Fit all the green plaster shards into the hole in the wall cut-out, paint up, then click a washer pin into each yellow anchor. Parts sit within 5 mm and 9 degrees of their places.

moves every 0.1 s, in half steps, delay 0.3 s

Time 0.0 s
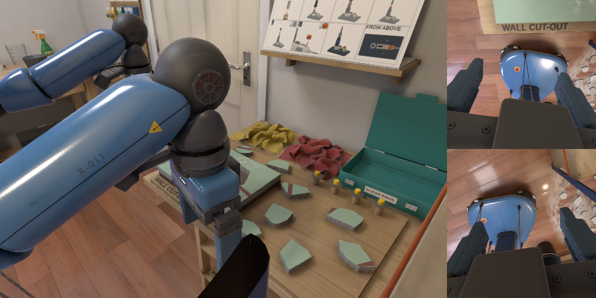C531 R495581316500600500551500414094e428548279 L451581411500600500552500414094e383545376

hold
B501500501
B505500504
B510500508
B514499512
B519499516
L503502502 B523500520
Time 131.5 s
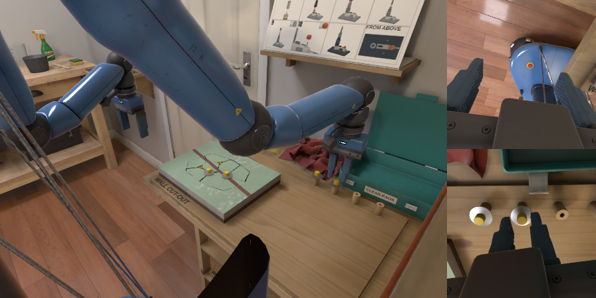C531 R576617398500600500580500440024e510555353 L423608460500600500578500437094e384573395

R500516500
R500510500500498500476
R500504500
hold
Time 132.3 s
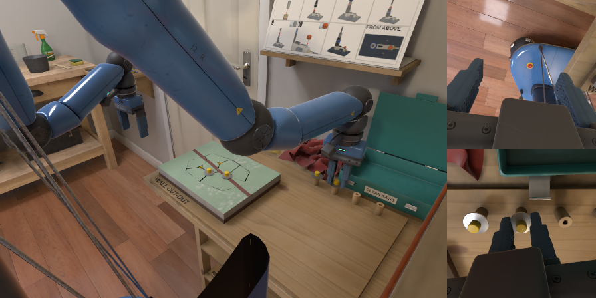C531 R576621398500600500581500441019e510555353 L423608460500600500578500437094e384573395

R500488500
R500476500
R500460500
R497450500
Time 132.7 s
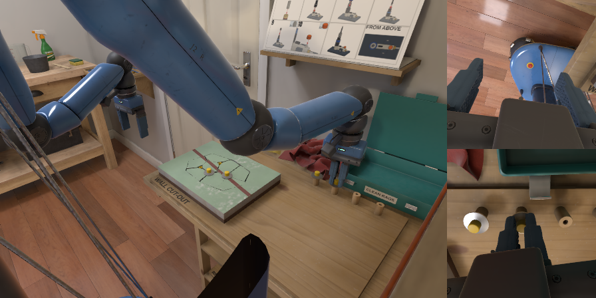C531 R576621398500600500581500441012e510555353 L423608460500600500578500437094e384573395

R485460503
R468478511
R440490524
R415496532
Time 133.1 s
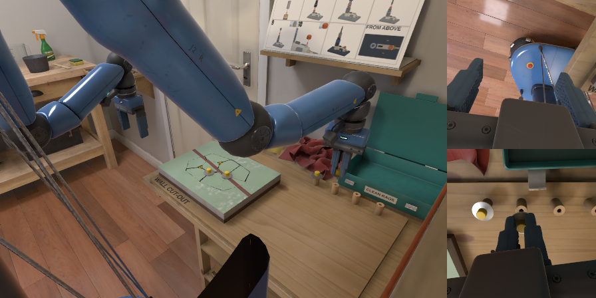C531 R575612398500600500580500441012e509555353 L423608460500600500578500437094e384573395

R398500540
R387500543
R385500542
R386500544
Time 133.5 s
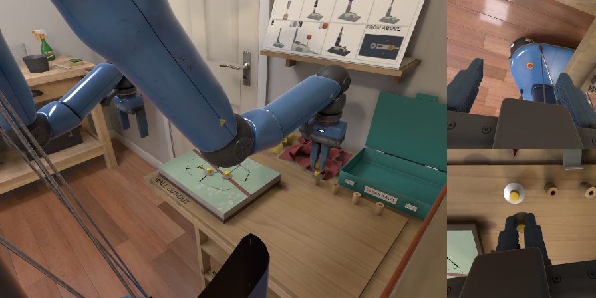C531 R561610404500600500581500441012e501560353 L423608460500600500578500437094e384573395

R386500544
R386500544
R386500544
R386500544
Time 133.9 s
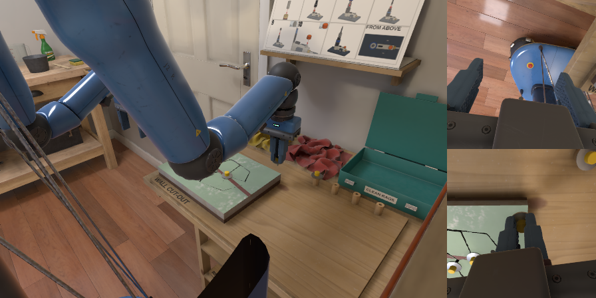C531 R535610413500600500581500441012e488565351 L423608460500600500578500437094e384573395

R393500541
R407500536
R433500527
R460500517
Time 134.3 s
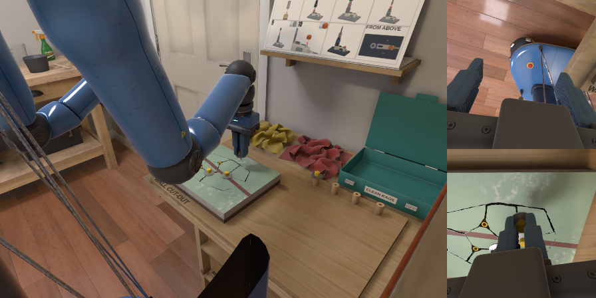C531 R509610423500600500581499441012e478567351 L423608460500600500578500437094e384573395

R483500507
R497500502
hold
hold
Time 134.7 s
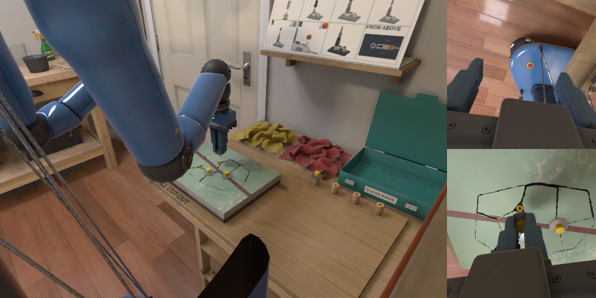C531 R496610428500600500581500441012e474567353 L423608460500600500578500437094e384573395

R500506500
R500516500
R502524499
R502526499
R500522500
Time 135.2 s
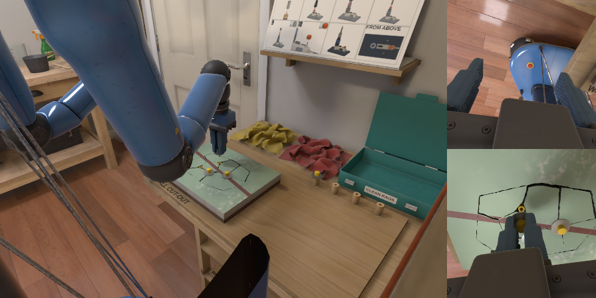C531 R496611428500600500581500441012e474567353 L423608460500600500578500437094e384573395

R500518500
R500516500
R500518500
R500522500
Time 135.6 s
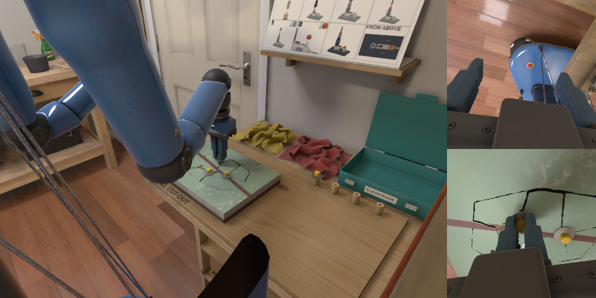C531 R496617428500600500581500441012e474567352 L423608460500600500578500437094e384573395

R502524499
R502526499
R502528499
R502528499
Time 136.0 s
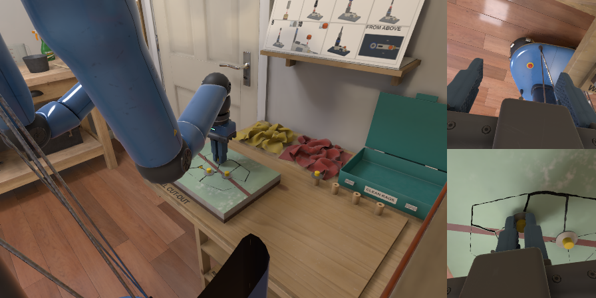C531 R496619428500600500581500441012e474567352 L423608460500600500578500437094e384573395

R502524499
R502512499
R502504499
R502500499
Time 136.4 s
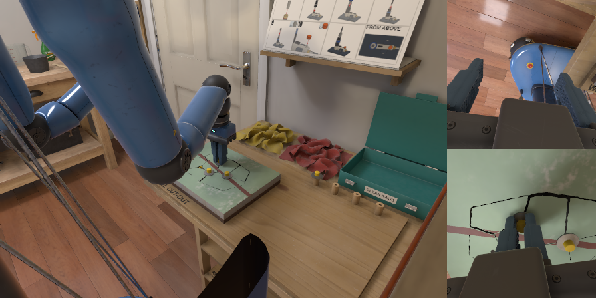C531 R496620428500600500581500441012e474567352 L423608460500600500578500437094e384573395

R500496500
hold
hold
R502496499500500500512
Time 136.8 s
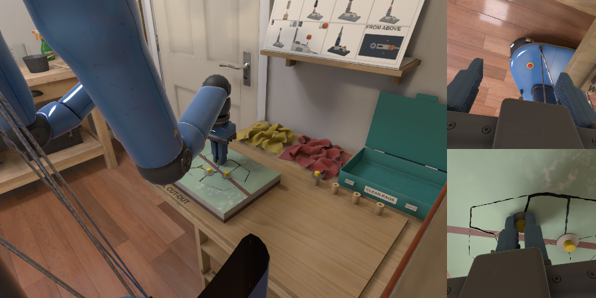C531 R496620428500600500581500441012e474568352 L423608460500600500578500437094e384573395

hold
hold
hold
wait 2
R498498501
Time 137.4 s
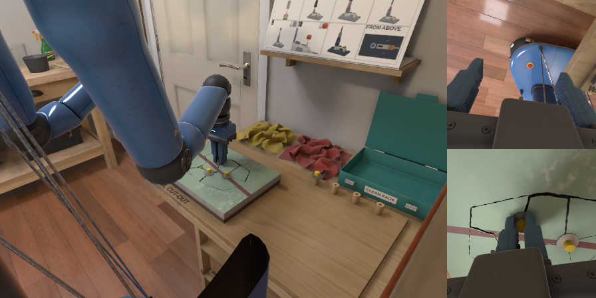C531 R496620428500600500581500441015e474568352 L423608460500600500578500437094e384573395

R498490501
R500482500
R508480497
R520480493
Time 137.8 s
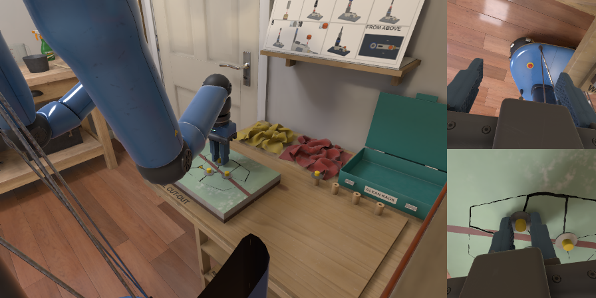C531 R497620428500600500581500441024e474568352 L423608460500600500578500437094e384573395

R544488485
R570496481
R594500473
R608500468
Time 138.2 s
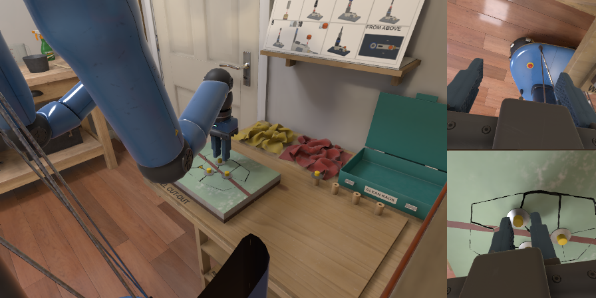C531 R499615428500600500581500441024e474567352 L423608460500600500578500437094e384573395

R612500467
R614500469
R614500466
R614500466
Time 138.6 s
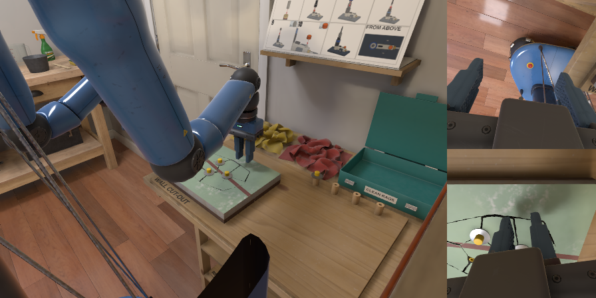C531 R518615422499600500581501441024e481566352 L423608460500600500578500437094e384573395

R614500469
R608498471
R590500474
R567502480
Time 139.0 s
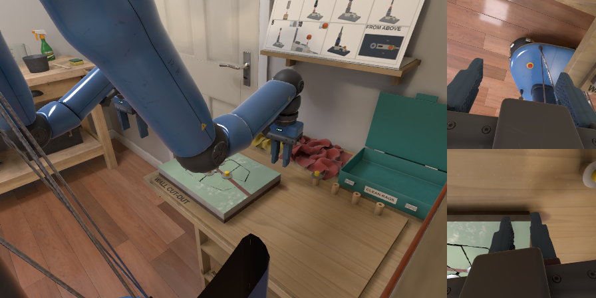C531 R544615415499600500581501441024e492563354 L423608460500600500578500437094e384573395

R539504489
R515506497
hold
R500500500
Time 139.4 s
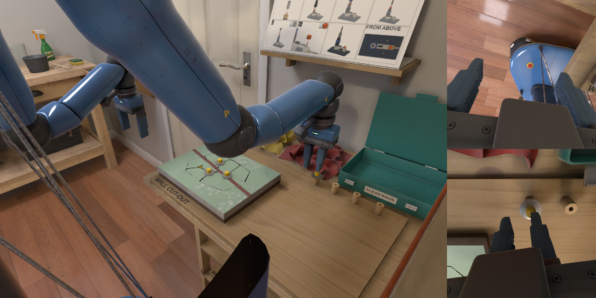C531 R564616409499600500581501441024e504557357 L423608460500600500578500437094e384573395

hold
hold
R500504500
R500510500
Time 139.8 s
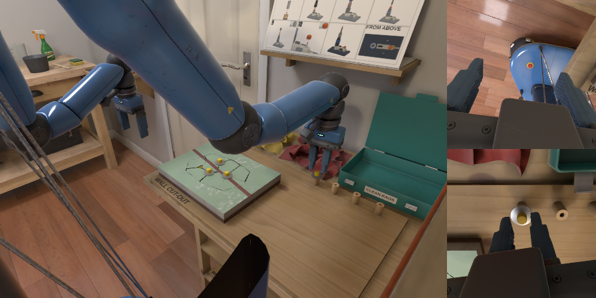C531 R566616409500600500581500441024e505556357 L423608460500600500578500437094e384573395

R499516498
R499518498
R500516500
R500510500500502500476
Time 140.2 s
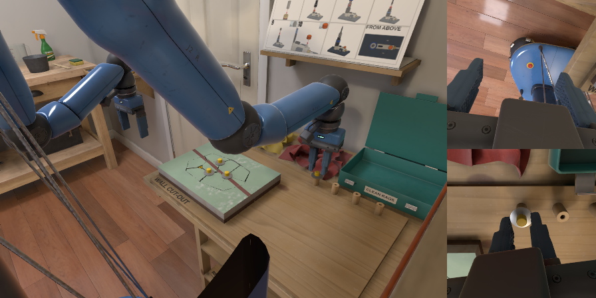C531 R566618409500600500581500441024e505556357 L423608460500600500578500437094e384573395

R500504500
hold
hold
hold
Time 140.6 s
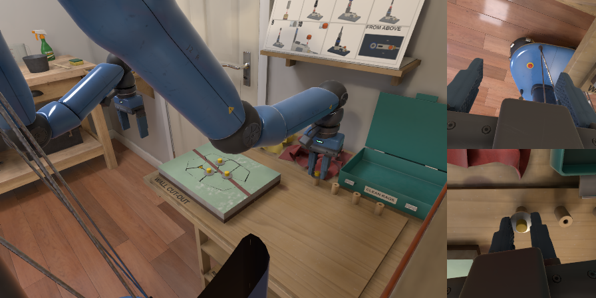C531 R566621408500600500580500440024e505556357 L423608460500600500578500437094e384573395

hold
R500498500
R500488500
R500474500
R499460498
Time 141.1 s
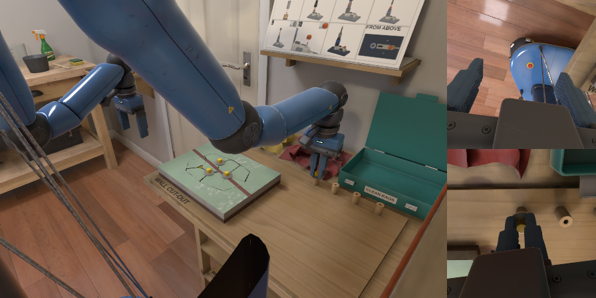C531 R566621408500600500580500440012e505556357 L423608460500600500578500437094e384573395

R497450500
R485460503
R468478506
R437492509
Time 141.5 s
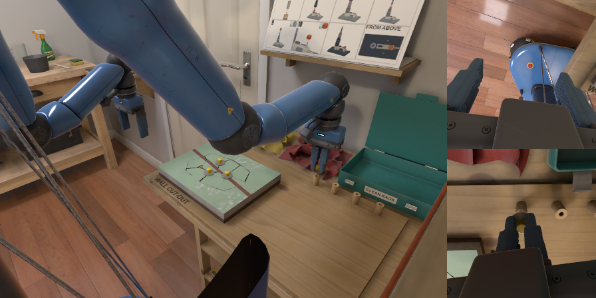C531 R566615408500600500580500440012e505556357 L423608460500600500578500437094e384573395

R410496516
R390500519
R381500520
R379500521
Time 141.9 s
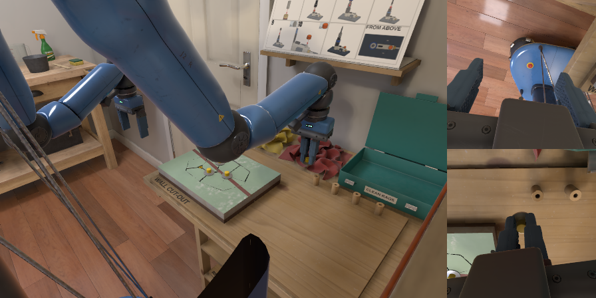C531 R556610410500600500580500440012e500559356 L423608460500600500578500437094e384573395

R378500522
R378500522
R379500521
R379500521
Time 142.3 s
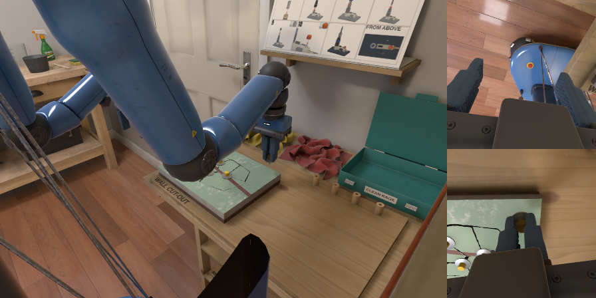C531 R529610415500600500580500440012e486566351 L423608460500600500578500437094e384573395

R379502521
R387500521
R400500519
R428500513
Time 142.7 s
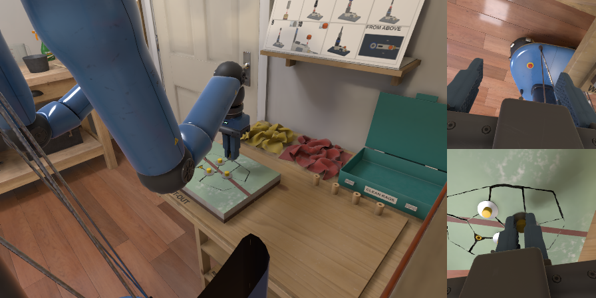C531 R502610420500600500580500440012e475569347 L423608460500600500578500437094e384573395

R457500509
R481500504
hold
R500500500
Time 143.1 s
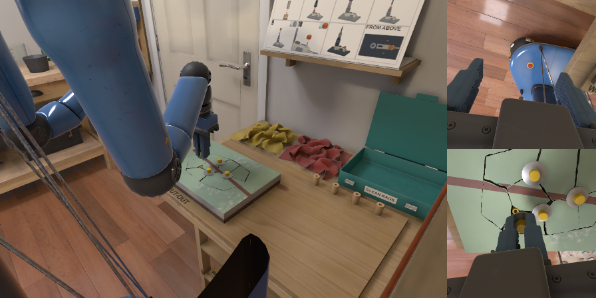C531 R483610423500600500580500440012e469570346 L423608460500600500578500437094e384573395

hold
hold
R501508502
R501516502
R500522500
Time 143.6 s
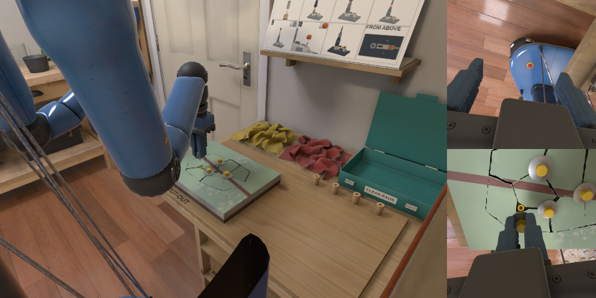C531 R481610423500600500580500440012e469570346 L423608460500600500578500437094e384573395

R500526500
R500524500
R500518500
R499516498
